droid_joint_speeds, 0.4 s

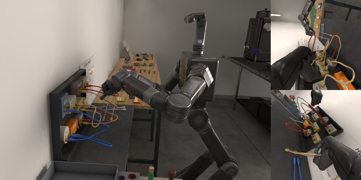R joints 22 26 -14 109 -121 58 138, 516 -125 979, 50 24 -83, 39 79 46, 0, tips 16 41 105, 20 49 107, 7 45 63, -10 43 56, -22 42 51. L joints 60 62 -51 105 100 -52 -84, 520 219 1083, 71 -13 -69, 17 98 0, 13, tips 18 -27 106, 17 -67 107, 6 -43 75, -10 -41 66, -22 -39 59. Torso joints 348. Base. Camera 317 1442 1513, 2 -96 -29, -100 -4 4

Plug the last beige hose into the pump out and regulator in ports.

[-0.34, 0.14, 0.15, 0.09, 0.11, -0.10, -0.06, 1.00, 0.002, 0.008, -0.005, 0.001, -0.008, -0.005, 0.000, 0.000, 0.000, 0.000, 0.000, 0.000, 0.000, 0.000, 0.000, 0.00, 0.00, 0.00, 0.00, 0.00, 0.00, 0.00, 0.87, 0.000, 0.000, 0.000, 0.000, 0.000, 0.000, 0.000, 0.000, 0.000, 0.000, 0.000, 0.000, 0.000, 0.000, 0.000, 0.000, 0.000, 0.000, 0.000]
